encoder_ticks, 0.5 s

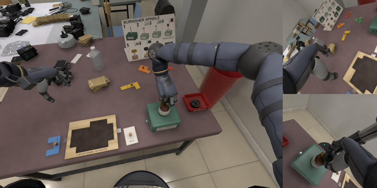R joints 89 15 -109 74 113 -103 -148, 476 -108 204, 0 0 -100, -89 -45 0, 30, tips 14 24 124, 24 69 125, 6 69 125, -10 43 56, -22 42 51. L joints 101 92 -99 133 74 -58 29, 421 320 322, 0 -1 -100, -95 30 0, 64, tips 15 -7 125, 24 -86 126, 6 -86 125, -10 -40 66, -22 -39 60. Torso joints 796. Base. Head 2 53. Camera 125 3 714, 60 2 -80, 3 -100 0
3055,2214,813,2894,3334,874,359,30,14,24,124,24,69,125,6,69,125,-10,43,56,-22,42,51,3196,3094,916,3564,2892,1392,2375,64,15,-7,125,24,-86,126,6,-86,125,-10,-40,66,-22,-39,60,796,0,0,2048,2065,2655

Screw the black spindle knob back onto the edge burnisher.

3030,2393,861,2965,3495,1154,879,14,15,41,120,23,62,123,6,63,123,-10,43,55,-21,42,51,3199,3094,919,3564,2897,1388,2373,64,15,-7,125,24,-87,125,6,-87,125,-10,-40,66,-21,-39,59,794,0,0,2048,2065,2653
